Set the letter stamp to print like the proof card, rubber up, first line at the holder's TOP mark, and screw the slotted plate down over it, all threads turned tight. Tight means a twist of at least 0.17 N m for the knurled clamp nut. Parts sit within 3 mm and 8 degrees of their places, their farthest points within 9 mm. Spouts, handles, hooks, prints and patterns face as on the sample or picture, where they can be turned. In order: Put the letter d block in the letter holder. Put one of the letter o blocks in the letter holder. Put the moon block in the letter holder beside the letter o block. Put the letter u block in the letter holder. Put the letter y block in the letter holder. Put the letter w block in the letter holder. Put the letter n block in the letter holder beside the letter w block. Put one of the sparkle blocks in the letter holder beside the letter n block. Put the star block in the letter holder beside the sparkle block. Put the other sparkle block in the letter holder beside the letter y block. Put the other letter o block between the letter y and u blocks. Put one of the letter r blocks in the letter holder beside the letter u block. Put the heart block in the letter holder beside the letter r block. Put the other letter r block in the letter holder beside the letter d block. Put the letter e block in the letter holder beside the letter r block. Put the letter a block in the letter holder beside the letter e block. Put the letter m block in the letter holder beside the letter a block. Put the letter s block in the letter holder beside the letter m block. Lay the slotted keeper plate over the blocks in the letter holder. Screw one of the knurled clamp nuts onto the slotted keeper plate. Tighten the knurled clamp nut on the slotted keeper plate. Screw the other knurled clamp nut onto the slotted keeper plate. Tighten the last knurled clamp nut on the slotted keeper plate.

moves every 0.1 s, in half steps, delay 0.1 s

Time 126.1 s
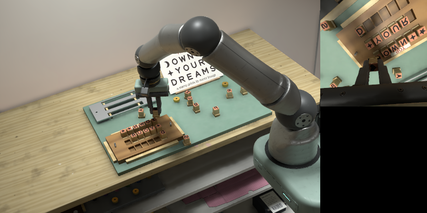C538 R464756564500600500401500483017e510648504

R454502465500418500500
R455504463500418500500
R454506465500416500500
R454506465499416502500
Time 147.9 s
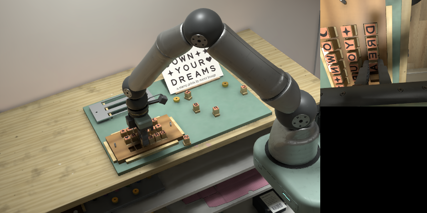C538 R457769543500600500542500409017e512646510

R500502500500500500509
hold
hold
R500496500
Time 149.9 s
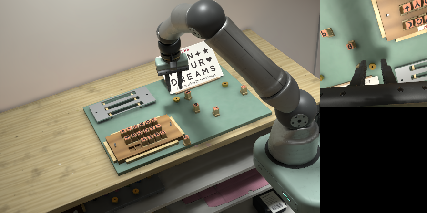C538 R489754597500600500400500506030e512647521

R540550567500588500500
R534544553502584501500
R524532537502568501500
R516522523500548500500e477532514
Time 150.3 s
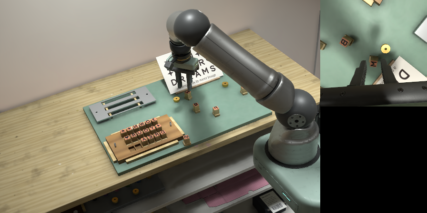C538 R495762607500600500417500556030e504657530

R507512512500526500500
R501504503
hold
hold
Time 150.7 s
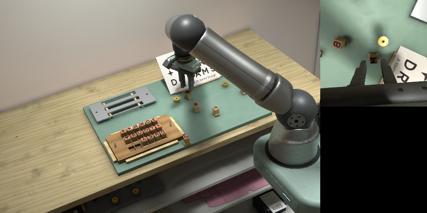C538 R496763608500600500424500565030e502659531

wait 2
R500512500
R500526500
R500532500
R501530498
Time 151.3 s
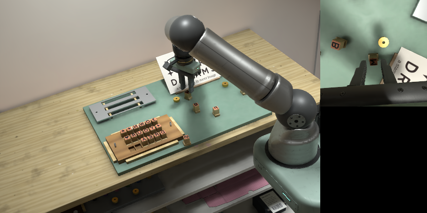C538 R496767608500600500424500565030e501661532

R500522500
R500512500500500500470
hold
hold
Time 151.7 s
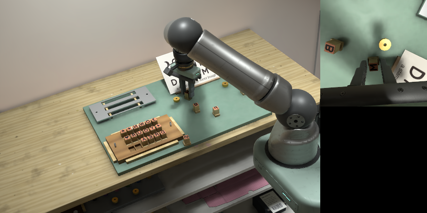C538 R496771608500600500424500565017e500663533

hold
R500498500
R500484500
R498466496501498498500
R485450476500482500500
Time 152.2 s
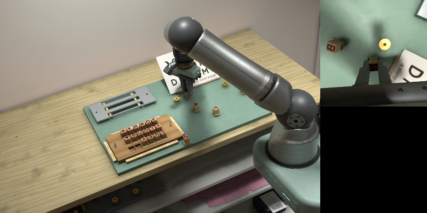C538 R496767608500600500423500564017e501661531

R468446453500462500500
R457456438500438500500
R450472427500420500500
R446484422500414500500e526466453
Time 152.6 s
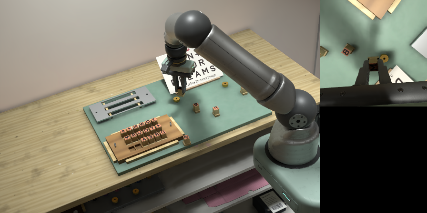C538 R487758595500600500403500525017e508651521

R445488419500414500500e521474456
R445494419498414499500
R445498419498412499500
R444502421500412500500
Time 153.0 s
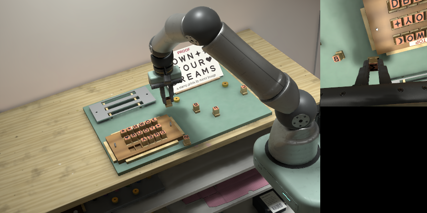C538 R474756575500600500413500451017e513645513

R444502421500414500500
R445504419500414500500
R445506419499414502500
R444506421499412502500
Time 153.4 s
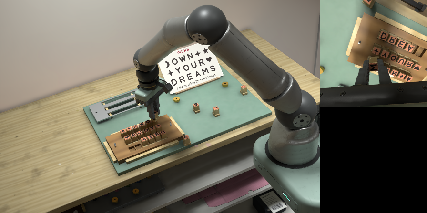C538 R462757557500600500462500408017e515643509

R448506426500412500500
R455506433500414500500
R462506444500416500500e494504494
R473504461500432500500e495504497
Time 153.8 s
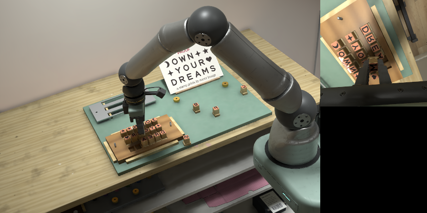C538 R454758544500600500519500402017e515644507

R481504474499452502500e497502501
R493500488499474502500e499500504
R499500497
hold
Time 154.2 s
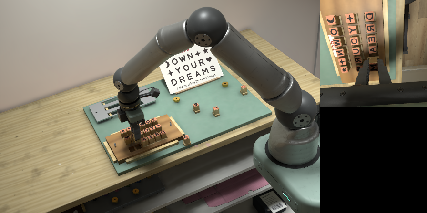C538 R451759540500600500541500409017e514644508

hold
R500516500500500500500
R500530500
R500534500
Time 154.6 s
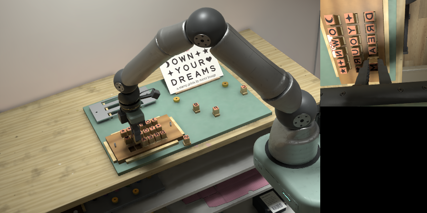C538 R451762540500600500541500409017e513645508

R500532500
R500528500
R500522500
R500514500
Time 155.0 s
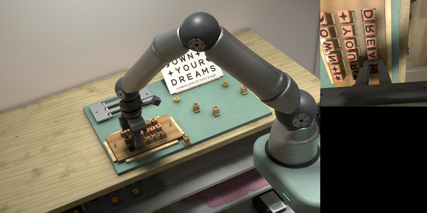C538 R451768540500600500541500409017e510648509

R500506500500498500510
R500504500500498500509
hold
hold
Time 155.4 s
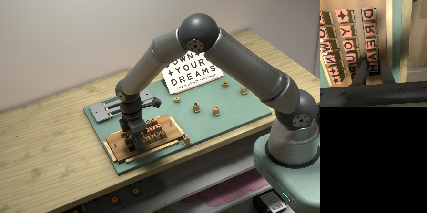C538 R451769540500600500542500409026e509648509

R500494500
R500480500
R502460501500498500500
R512434500500486500500
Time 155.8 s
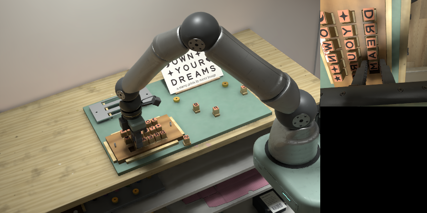C538 R451765540500600500543500410026e512646509

R525418502500468500504
R550426504500448500500
R575448506501434498500
R591480507501426498500
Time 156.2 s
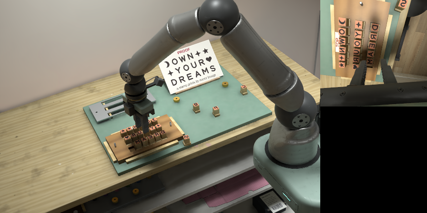C538 R462750541500600500572500431030e527635511

R598508507500426500500
R595532507498426499500
R589544506501426498500
R573548505501426498500
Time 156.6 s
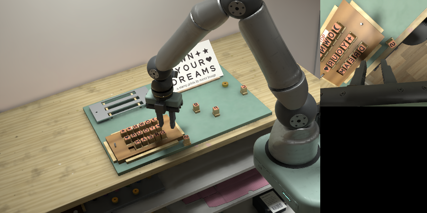C538 R485756543500600500599500488030e538630516

R557544504500428500500
R538534503500442500500
R525522502500458500500
R512512500500478500500
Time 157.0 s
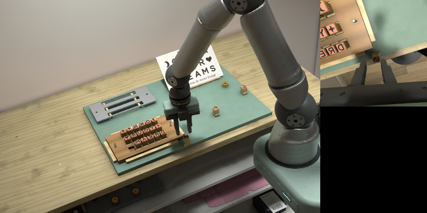C538 R492763544499600500597501525030e539630520

hold
hold
hold
R500512500
R500526500498498499500
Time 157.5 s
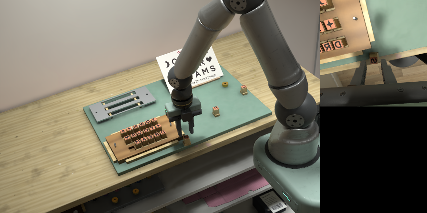C538 R493763544499600500596501528030e538630521

R500532500
R500530500
R500520500
R500512500502500501470
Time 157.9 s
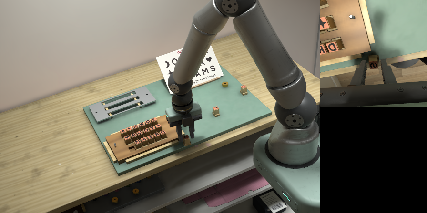C538 R493770544500600499596500528030e533633523

hold
hold
hold
R500496500
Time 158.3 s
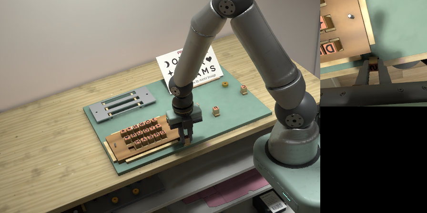C538 R493771544499600500596501529017e532633523

R500484500
R496466499500502500500e522488481
R478448497500516500500
R454438494498532499500
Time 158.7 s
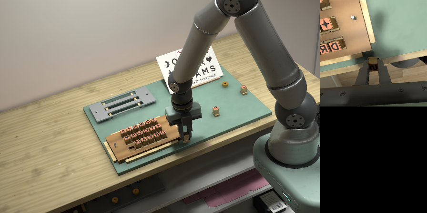C538 R489762543499600500598501520017e537631519

R431450493499552497500
R413470491501568498500
R405490488500574500500
R405498488499574502500
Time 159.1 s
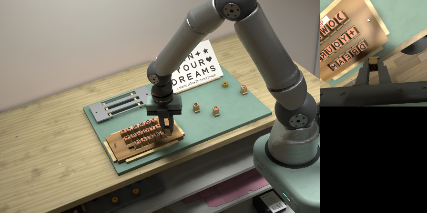C538 R473756541501600500597499477017e530633514

R404504490502574501500
R408508491502574501500
R420510491500574500500
R435510494499572502500
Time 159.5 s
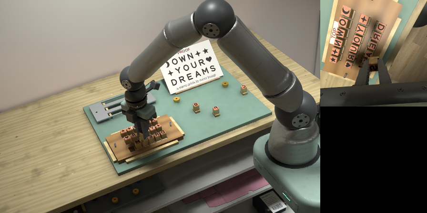C538 R453758539501600500569500428017e517642509

R454508494499558502500
R472504496500542500500
R485502497502522501500
hold
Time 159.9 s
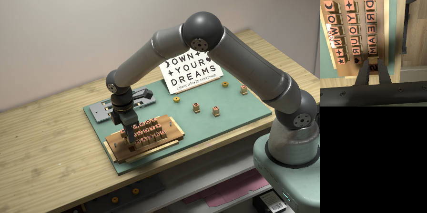C538 R446759538500600500542500409017e511646506

hold
hold
R500514500e492508495
R502530501
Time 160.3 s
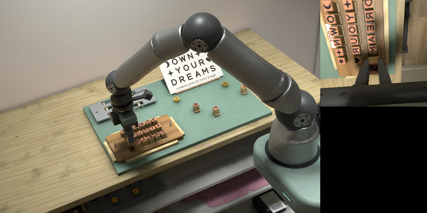C538 R446760538500600500542500409017e511647505

R500536500
R502532501500502500500
R500528500
R500524500
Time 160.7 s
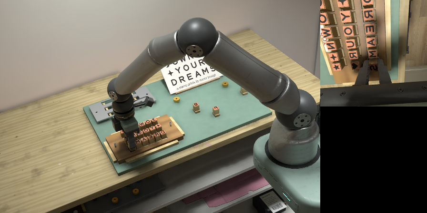C538 R446767538500600500541500409017e507650506

R500514500
R500506500500500500510
R500502500500500500509
hold
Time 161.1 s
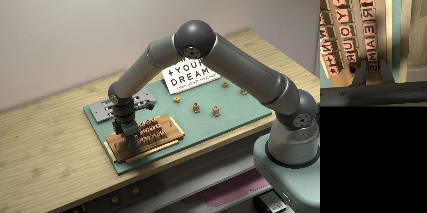C538 R446769538500600500542500409026e506651506

hold
R499496502
R499478502
R499454504
R498434525
